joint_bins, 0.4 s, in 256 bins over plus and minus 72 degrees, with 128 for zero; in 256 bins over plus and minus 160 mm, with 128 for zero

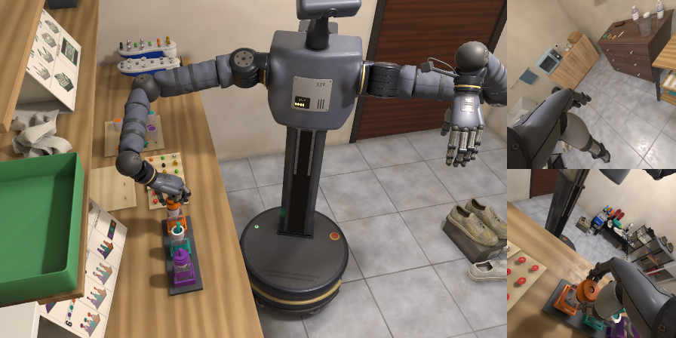R joints 63 73 -74 86 120 -89 -104, 423 -401 146, -1 0 -100, -38 93 0, 39, tips 15 18 124, 24 72 125, 7 73 125, -10 43 56, -22 42 51. L joints 113 79 -68 118 91 -98 39, 421 354 471, 0 0 -100, -100 0 0, 96, tips 15 12 123, 21 -106 124, 4 -106 125, -13 -107 122, -28 -104 102. Torso joints 740. Base. Camera 1352 -10 1184, -73 -10 -68, -15 99 1

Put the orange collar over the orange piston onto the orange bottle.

127 129 128 130 127 131 127 65 128 128 128 128 128 128 128 128 128 128 128 128 128 128 128 128 128 128 128 128 128 128 255 128 128 128 128 128 128 128 128 128 128 128 128 128 128 128 128 128 128 128
